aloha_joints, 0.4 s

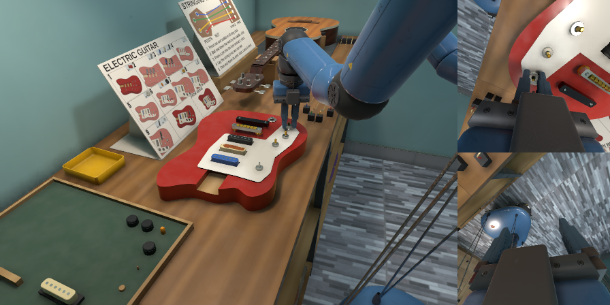R joints 31 -3 116 0 -113 -28, 357 -382 118, 0 0 -100, -5 -100 0, 94. L joints -34 24 72 0 -96 168, 493 -67 71, 0 0 -100, 72 69 0, 17. Torso joints 771. Base. Camera 8 630 529, 61 -57 -55, -70 -71 -4
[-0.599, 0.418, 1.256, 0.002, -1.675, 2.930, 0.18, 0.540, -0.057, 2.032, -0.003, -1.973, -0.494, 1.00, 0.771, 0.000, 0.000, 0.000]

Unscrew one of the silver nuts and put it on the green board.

[-0.597, 0.417, 1.332, 0.002, -1.747, 2.925, 0.00, 0.540, -0.057, 2.033, -0.003, -1.974, -0.493, 1.00, 0.771, 0.000, 0.000, 0.000]
